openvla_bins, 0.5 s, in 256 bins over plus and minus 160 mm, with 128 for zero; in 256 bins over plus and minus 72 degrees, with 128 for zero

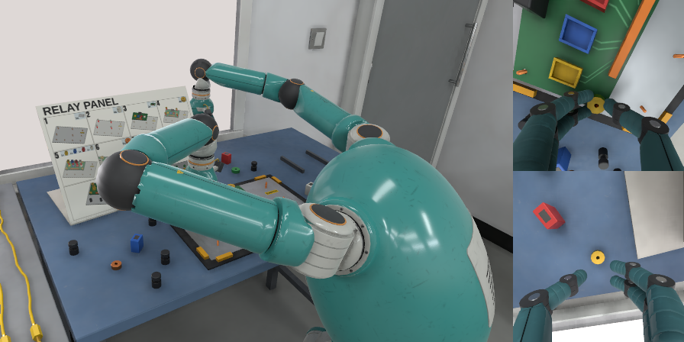R -193 -109 1398, -8 89 45, -88 14 -45, 30, tips 0 -24 145, 12 23 146, -12 23 147. L -140 116 1015, -8 88 46, 82 32 -47, 13, tips 0 15 144, 12 -14 145, -12 -15 146. Base. Camera 623, 8 -89 -46

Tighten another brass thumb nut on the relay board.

128 128 128 128 128 128 60 128 128 128 128 128 128 128 128 128 126 129 127 119 222 177 0 128 128 128 128 128 128 128 128 128 128 128 128
